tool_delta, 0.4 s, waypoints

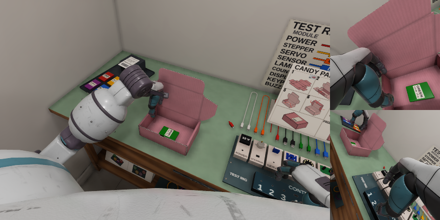R 379 593 238, 1 98 22, -19 -21 96, 60, tips 21 18 153, 30 98 155, 5 98 154. L -34 614 605, 2 100 0, -26 0 -97, 62, tips 21 -17 153, 30 -99 155, 6 -99 155. Base. Camera 1558, 1 72 69, 100 -1 0

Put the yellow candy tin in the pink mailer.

R500500500500500500501t500500500i500500500m500499500 L369433500500499450499t500500500i500499500m500500500 B500500500
